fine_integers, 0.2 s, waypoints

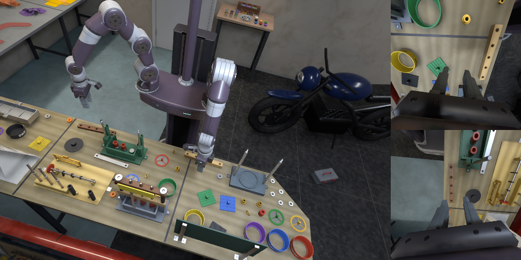R 272 -425 264, -1 2 -100, 96 27 0, 36. L 376 221 160, 0 6 -100, -99 14 1, 35. Base. Camera 976 208 1132, -64 -6 -77, -25 96 13
27156,-42505,26358,-18859,-24935,-165,3562,37600,22068,15988,-20290,23456,739,3542,0,0,0

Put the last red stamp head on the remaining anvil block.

26811,-43990,26231,-18871,-24970,6,3562,38644,27244,14713,-19499,23766,1007,3542,-24,-19,0
